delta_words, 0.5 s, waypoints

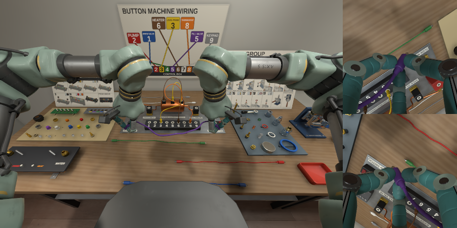R 167 338 300, 29 95 7, -96 29 2, 9, tips 0 -15 145, 11 5 145, -9 4 145. L -162 338 301, -29 95 7, -96 -29 -2, 9, tips 0 14 144, 10 -7 145, -9 -7 144. Base. Head 0 42. Camera 547, 0 68 73, 100 0 0

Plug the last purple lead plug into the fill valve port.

R right 12 up 1 away 74 tipaway 3 cw 11 tipleft 11 close 9t500508496i487494493m513493492 L right 46 up 1 away 25 tipaway 1 ccw 7 tipright 1 close 9t500494497i484505491m514504492 B500500500
